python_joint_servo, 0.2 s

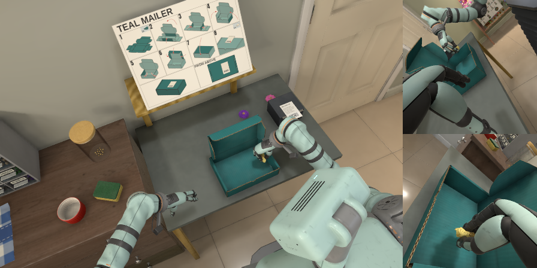R joints 45 16 -10 108 93 -125 19, 494 -72 849, -1 -1 -100, 35 94 -1, 0, tips 12 27 105, 19 40 105, 4 41 107. L joints 40 97 -35 119 143 -59 -41, 415 275 898, 2 -8 -100, -21 97 -9, 81, tips 13 10 103, 18 -88 104, 3 -89 106. Torso joints 178. Base. Camera 41 224 1876, 54 -10 -84, -35 -93 -12
right.servo_j([0.777, 0.278, -0.182, 1.876, 1.629, -2.185, 0.325])
right.gripper.move(0.000)
right.move_thumb(0.012, 0.027, 0.105)
right.move_index(0.019, 0.040, 0.105)
right.move_middle(0.004, 0.041, 0.107)
left.servo_j([0.703, 1.687, -0.614, 2.079, 2.489, -1.024, -0.713])
left.gripper.move(0.081)
left.move_thumb(0.013, 0.010, 0.103)
left.move_index(0.018, -0.088, 0.104)
left.move_middle(0.003, -0.089, 0.106)
torso.move(0.178)
base.move(0.000, 0.000, 0.000)

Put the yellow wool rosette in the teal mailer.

right.servo_j([0.720, 0.226, -0.195, 1.819, 1.499, -2.074, 0.176])
right.move_thumb(0.015, 0.052, 0.095)
right.move_index(0.015, 0.026, 0.098)
right.move_middle(0.004, 0.032, 0.102)
left.servo_j([0.704, 1.684, -0.615, 2.079, 2.486, -1.024, -0.712])
left.move_index(0.018, -0.089, 0.104)
